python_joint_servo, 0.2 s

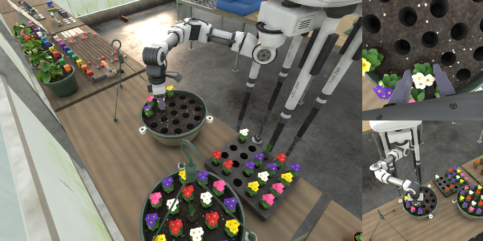R joints 47 100 -83 94 -79 96 -116, 769 13 1001, -1 1 -100, 26 97 0, 39. Torso joints 634. Base. Camera 910 635 1557, -23 -64 -73, -92 39 -5
arm.servo_j([0.815, 1.742, -1.450, 1.643, -1.380, 1.678, -2.032])
arm.gripper.move(0.039)
torso.move(0.634)
base.move(0.000, 0.000, 0.000)

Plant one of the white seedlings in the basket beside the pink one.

arm.servo_j([0.815, 1.742, -1.449, 1.642, -1.379, 1.678, -2.032])
arm.gripper.move(0.048)
